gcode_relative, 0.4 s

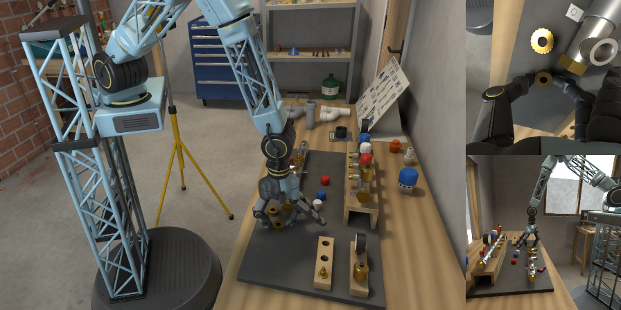R 492 -390 42, -1 0 -100, 100 -7 -1, 33, tips 0 -29 176, 30 121 160, 0 28 178, -30 125 157. Base. Camera 303 -1137 733, 8 86 -51, 99 -13 -7

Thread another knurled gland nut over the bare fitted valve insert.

G91 G1 X0.3 Y1.1 Z16.5 A0.0 B0.1 C0.5 S16.6
M100 (thumb) 0.0 8.2 -2.4
M100 (index) 0.0 -13.1 10.9
M100 (middle) 0.0 -11.8 -3.8
M100 (ring) 0.0 -10.9 8.7
